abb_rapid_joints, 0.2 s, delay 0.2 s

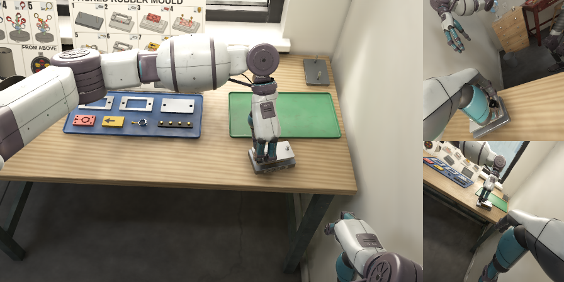R joints 92 12 -65 82 78 -71 -21, 739 199 176, 0 0 -100, 14 99 0, 119, tips 21 -14 152, 30 130 154, 6 130 155. L joints 51 65 -22 79 103 -85 -79, 638 561 64, 1 0 -100, -22 98 0, 14, tips 21 -42 152, 34 -76 154, 8 -76 154. Torso joints 472. Base. Camera 475 -55 916, 3 61 -79, 100 -4 1
T_ROB_R: MoveAbsJ [91.9,12.0,-64.7,81.5,78.1,-71.0,-21.4], vmax, fine, tool0;
T_ROB_R: g_MoveTo 119.0;
T_ROB_R: Set_thumb [21.3,-13.6,151.9];
T_ROB_R: Set_index [29.9,129.6,153.6];
T_ROB_R: Set_middle [5.8,130.3,154.5];
T_ROB_L: MoveAbsJ [50.9,64.5,-21.6,79.1,102.5,-85.2,-79.2], vmax, fine, tool0;
T_ROB_L: g_MoveTo 13.9;
T_ROB_L: Set_thumb [21.0,-41.6,152.3];
T_ROB_L: Set_index [33.7,-76.0,154.1];
T_ROB_L: Set_middle [8.1,-75.9,153.8];
Set_torso [472.2];
Set_base [0.0,0.0,0.0];

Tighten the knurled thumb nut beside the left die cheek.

T_ROB_R: MoveAbsJ [92.1,12.1,-64.6,81.8,78.1,-71.1,-21.2], vmax, fine, tool0;
T_ROB_R: Set_thumb [21.2,-13.5,151.9];
T_ROB_R: Set_index [30.0,129.5,153.6];
T_ROB_R: Set_middle [5.7,130.2,154.5];
T_ROB_L: MoveAbsJ [65.2,58.7,-32.3,69.7,98.7,-106.4,-105.2], vmax, fine, tool0;
T_ROB_L: g_MoveTo 14.3;
T_ROB_L: Set_thumb [21.8,-41.4,152.5];
T_ROB_L: Set_index [33.7,-76.8,154.2];
T_ROB_L: Set_middle [8.3,-76.9,153.8];
Set_torso [471.0];
Set_base [0.1,0.0,0.0];
